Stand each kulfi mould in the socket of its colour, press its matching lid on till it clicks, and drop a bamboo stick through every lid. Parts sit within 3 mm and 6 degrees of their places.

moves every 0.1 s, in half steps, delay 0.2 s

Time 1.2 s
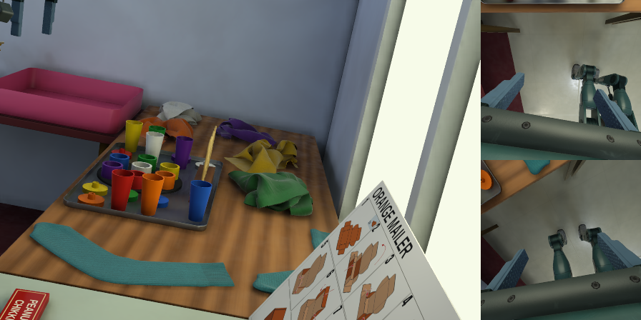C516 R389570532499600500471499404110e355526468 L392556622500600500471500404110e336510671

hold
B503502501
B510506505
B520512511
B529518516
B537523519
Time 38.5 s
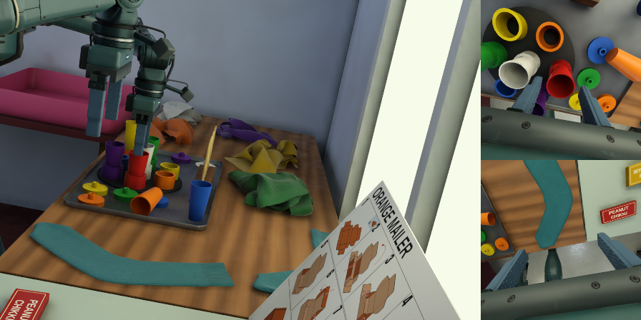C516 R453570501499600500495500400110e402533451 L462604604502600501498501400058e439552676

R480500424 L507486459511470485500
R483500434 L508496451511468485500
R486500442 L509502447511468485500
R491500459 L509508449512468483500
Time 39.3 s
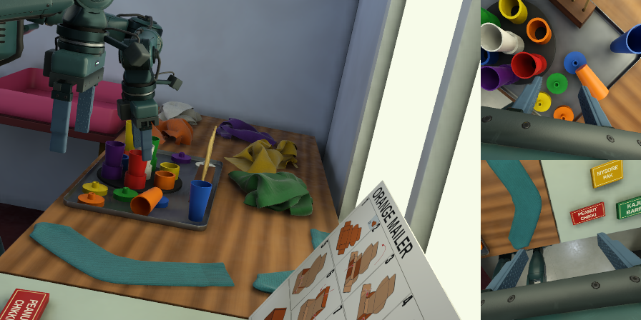C516 R448570478499600500495500400110e385535445 L465603585519596522545512412058e451547648

L507512453511468485500e505474417
L506514455512468483500e499488417
L505516457512468483500e492504416
L503518458511468485500e488496417
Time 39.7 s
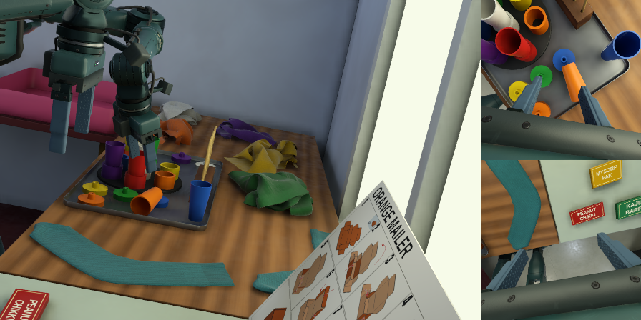C516 R448570478499600500495500400110e385535445 L467605575523590536566512426058e452542629

L504520460511470485500e483498423
L505522463509470484500e479514426
L503526467509468484500
L504530476511468485500
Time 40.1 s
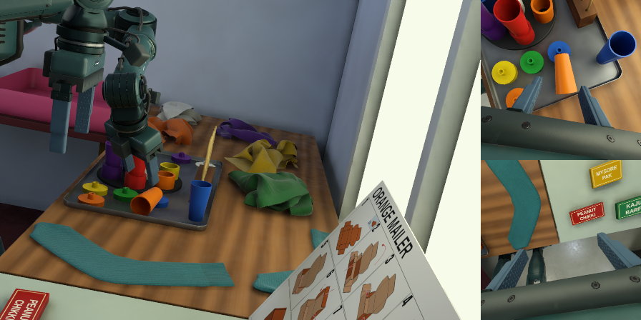C516 R448570478499600500495500400110e385535445 L468610566523584549584509446058e449543612

L504534485511470485500
L504536495510474487500
L504532502507480488500
L503520503505490493500
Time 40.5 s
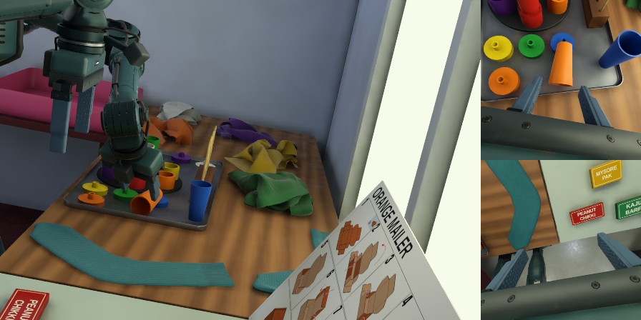C516 R448570478499600500495500400110e385535445 L469617562519578560594502467058e442551599

hold
hold
hold
L500500500
R498500499
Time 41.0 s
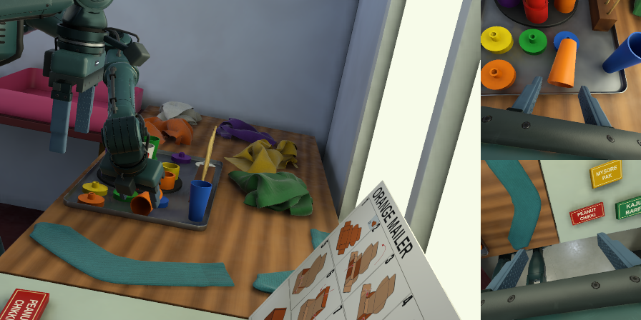C516 R448570478499600500495500400110e385535445 L469619562519576563596500471058e440553597

L503502503
L505504509500502500500
L505512513
L506518516
L504520515
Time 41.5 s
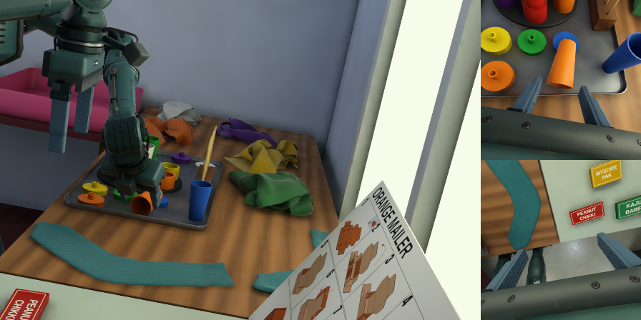C516 R447570478499600500495500400110e384535445 L470620564519576562596500470058e441553598

L503518514
L503514512
L503508508
L501504503
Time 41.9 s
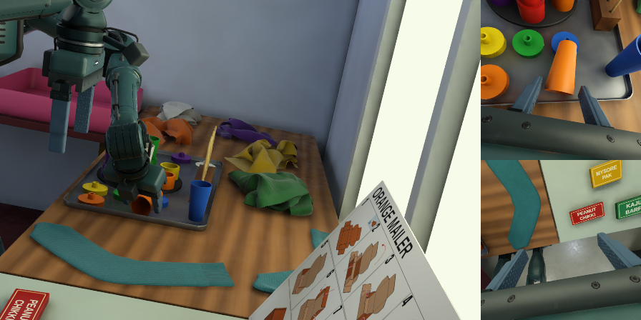C516 R447570478499600500495500400110e384535445 L471624567519576562596500470058e442555601

hold
hold
hold
L500500500500500500483
hold
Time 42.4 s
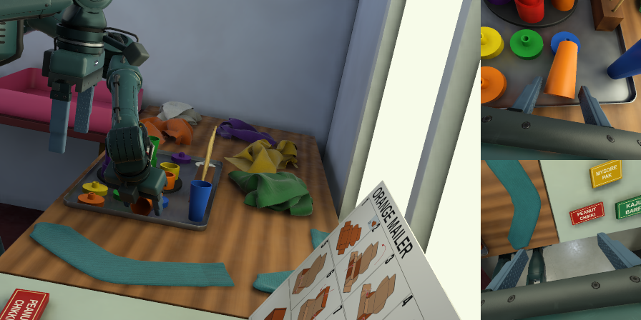C516 R447570478499600500495500400110e385535445 L471625567519576562596500470058e442555601

hold
hold
hold
hold
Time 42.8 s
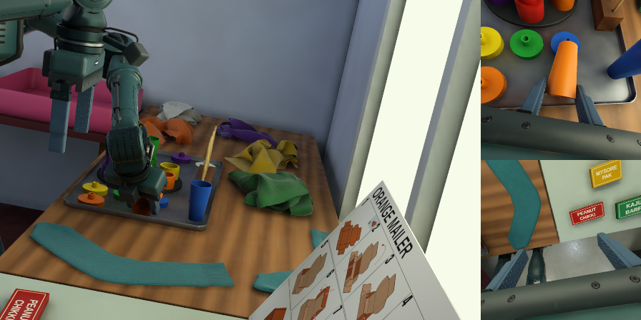C516 R448570478499600500495500400110e385535445 L471625567519576562596500470044e442555601

L500492500
L500480500
L500474500493498501500
L498472499482492506500
L498470499475488507500
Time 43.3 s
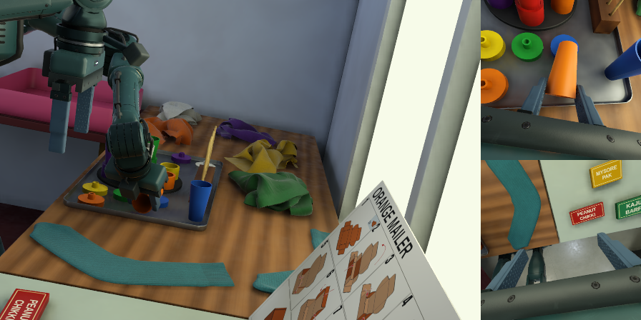C516 R447570478499600500495500400110e385535445 L471622567519577561596500471044e444553603

L499468502473486506500
L500466504473486506500
L499466508473488506500e521474559
L500466511472488505500e518478564
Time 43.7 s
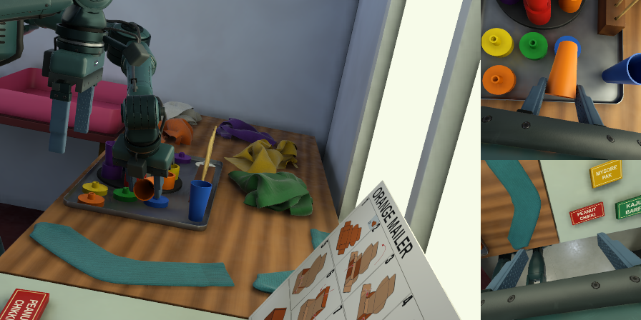C516 R447570478499600500495500400110e385535445 L471614568509588546598500480044e449549614

L501464513472488503500
L501464518472488503500
L501464522472486503500
L502466525472486503500
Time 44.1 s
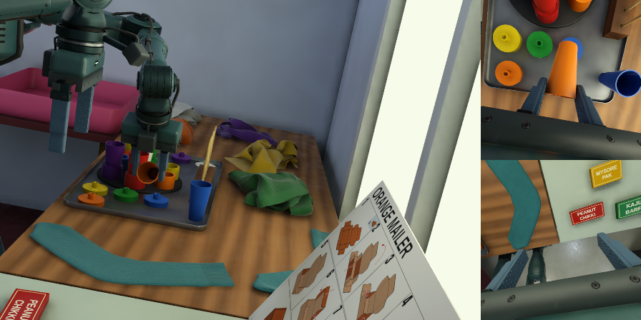C516 R447570478499600500495500400110e384535445 L471607571503596526599500489044e452545630

L503468529473488502500
L504472532473488502500
L505474535472488499500
L506476537472488499500
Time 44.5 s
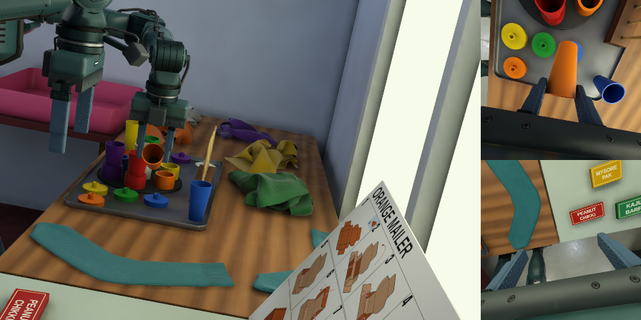C516 R447570478499600500495500400110e384535445 L471599577500600505600500499044e451545647

L506478537474488500500
L508480538472488499500
L507482540473488497500
L506486542473488497500e461506577
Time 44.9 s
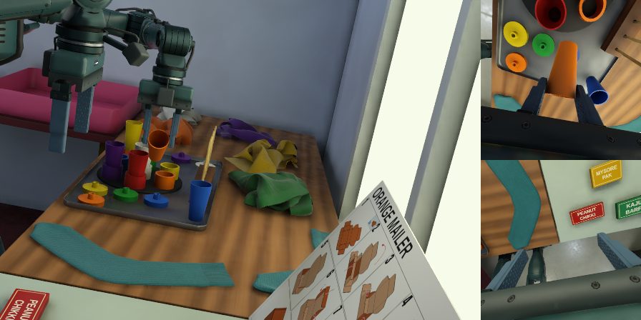C516 R448570478499600500495500400110e384535445 L473594585502599484600500509044e446546665

L508490543473488497500
L508490543474486495500
L508494543474486495500
L509498541472488495500
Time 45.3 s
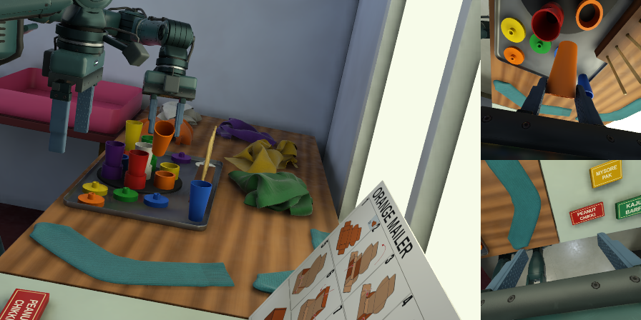C516 R448570478499600500495500400110e384535445 L474591595507593464598500518044e436549682

L509500541473488493500
L510502539473488493500
L508506536473488493500
L507512534475488492500
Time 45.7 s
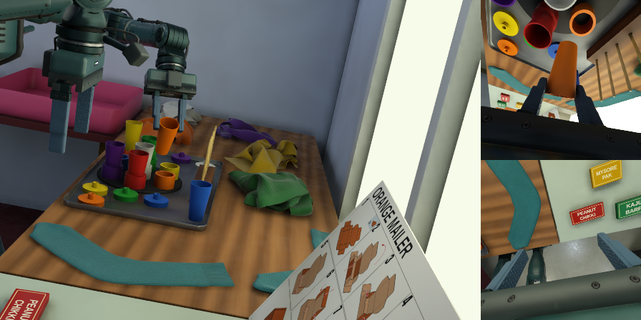C516 R447570478499600500495500400110e384535445 L476591603516583446596500528044e423552694

L507514529475488492500
L507518525473488491500
L507522518474488489500
L506524511479488489500
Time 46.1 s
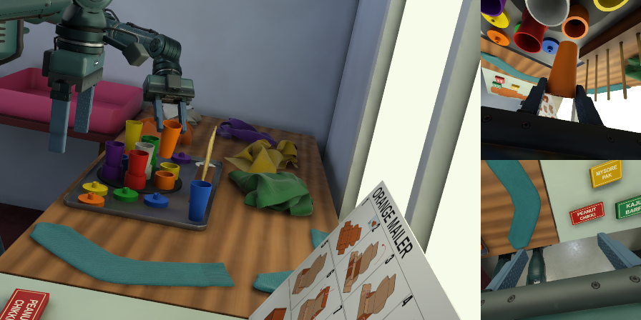C516 R447570478499600500495500400110e384535445 L477594610526569433593500536044e411554702

L504526506484490491500
L501520503489494495500
L502510501
hold
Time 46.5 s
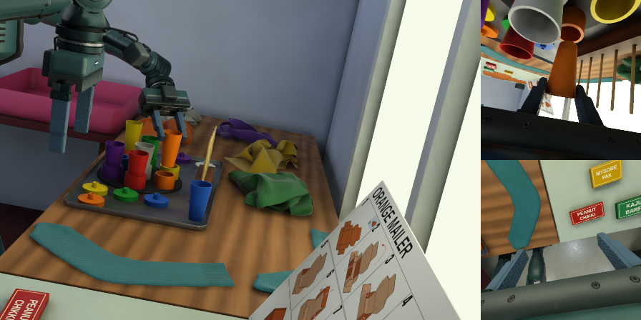C516 R447570478499600500495500400110e384535445 L478599611535558426590500543044e405556704

hold
hold
L498502499
L498508499
L500512500503500499500
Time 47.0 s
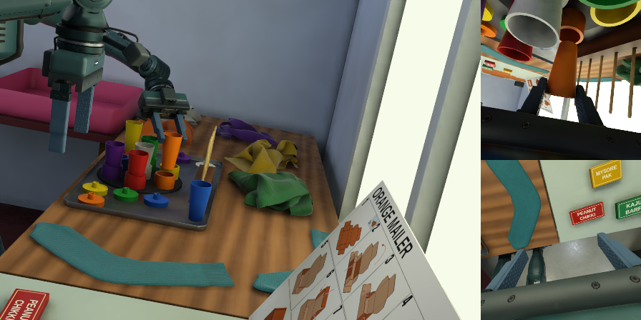C516 R447570478499600500495500400110e384535445 L478599611535557426590500543044e405556704

L500512500
L500510500
L500512500
L500512500
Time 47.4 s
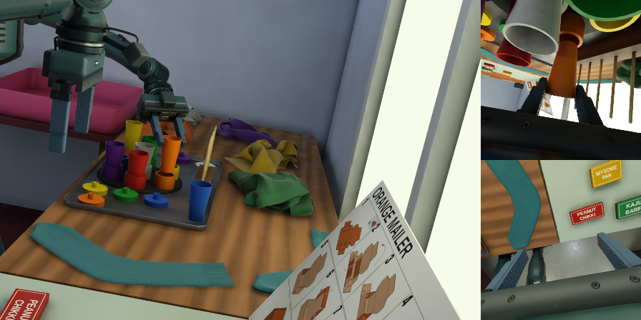C516 R448570478499600500495500400110e384535445 L478602611535558427590499543044e406557704

L500512500
L500512500
L500510500
L500510500
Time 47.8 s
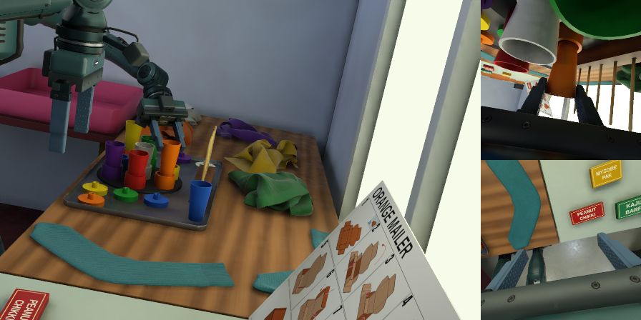C516 R447570478499600500495500400110e384535445 L478605611535558427590499543044e406558703

L500512500
L500512500
L500510500
L500510500
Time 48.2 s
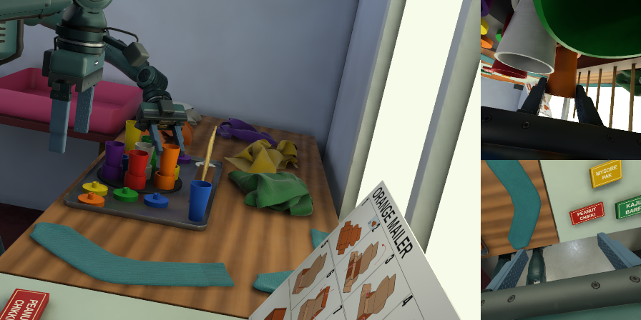C516 R447570478499600500495500400110e384535445 L478607611535558427590499543044e406559703

L500512500
L500512500
L499512502
L499508502
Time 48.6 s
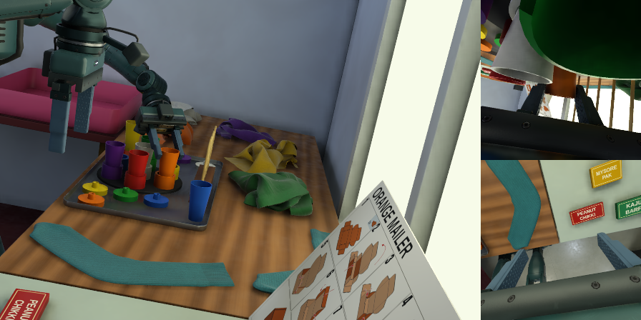C516 R447570478499600500495500400110e384535445 L478609611535558427590499543044e406560703

L502504501
hold
hold
L500500500501500498512
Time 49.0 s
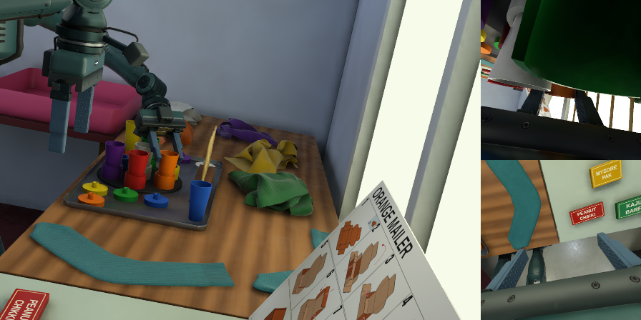C516 R447570478499600500495500400110e384535445 L478611611535558427590500543044e406560702

hold
L502500501500500500500
hold
hold
L500492500
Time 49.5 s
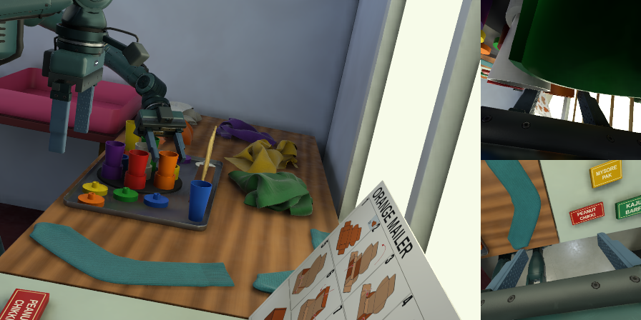C516 R448570478499600500495500400110e384535445 L478611611535558427590499543056e406560702

L501480498
L502472496503504499500
L501472492505510498500
L503474488509518495500
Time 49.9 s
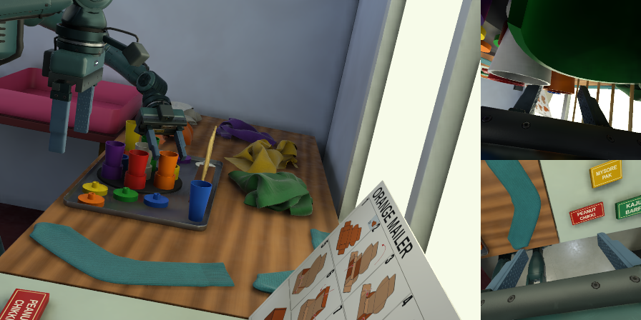C516 R447570478499600500495500400110e384535445 L478608611535558427591499543056e406559703

L504474485513528490500e529490488
L503476482515532489500e533496484
L505480478515532489500e535500480
L508482477515534489500
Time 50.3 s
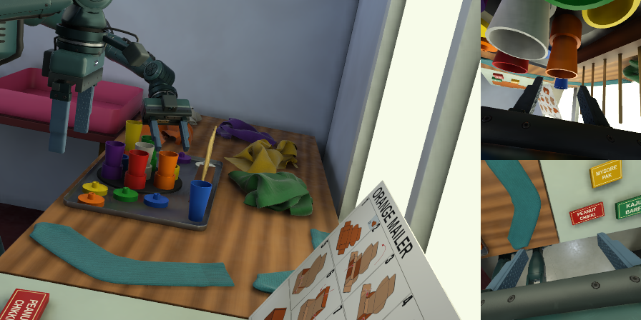C516 R447570478499600500495500400110e384535445 L479602608526563427596491527056e412558700

L509482478517534490500
L508484475517532490500
L509486473515532489500
L512488472515532489500
